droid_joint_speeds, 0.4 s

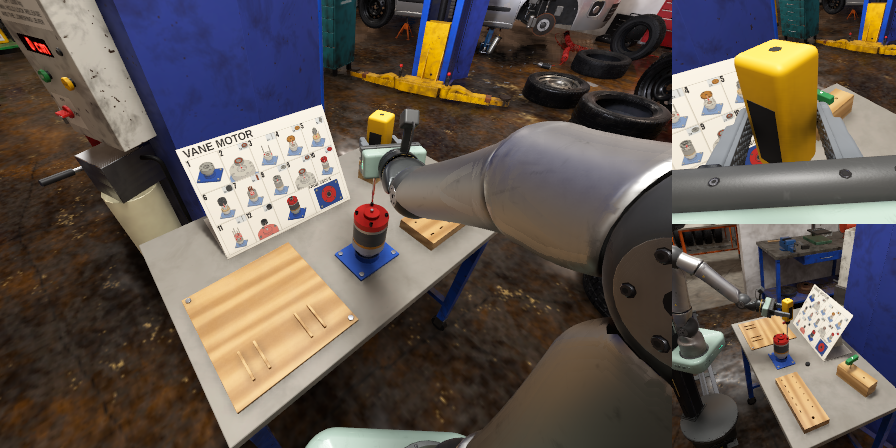R joints -11 -1 -2 131 -4 -29 3, 584 86 314, 97 17 -19, 17 -98 0, 55. Torso joints 489. Base. Head 2 45. Camera 14 153 645, 70 3 -71, 4 -100 0

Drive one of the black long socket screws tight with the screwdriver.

[0.00, 0.02, 0.00, 0.01, 0.00, -0.03, 0.00, 0.59, 0.000, 0.000, 0.000, 0.000, 0.00, 0.00]
